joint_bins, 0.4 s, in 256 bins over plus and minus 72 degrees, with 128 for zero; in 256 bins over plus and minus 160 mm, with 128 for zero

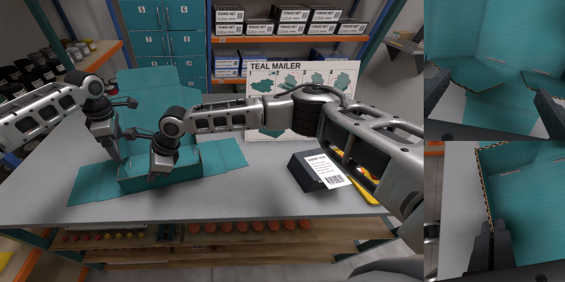R joints 77 15 -96 86 88 -53 -22, 438 79 69, 0 47 -88, 100 0 0, 2. L joints 74 25 -75 64 73 -91 -51, 563 171 99, 1 0 -100, -100 -4 -1, 101. Torso joints 473. Base. Head -15 45. Camera 117 -22 499, 69 -18 -71, -26 -97 0

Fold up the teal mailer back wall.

128 128 128 128 128 128 128 0 123 137 129 149 128 127 134 232 128 128 128 128 128 128
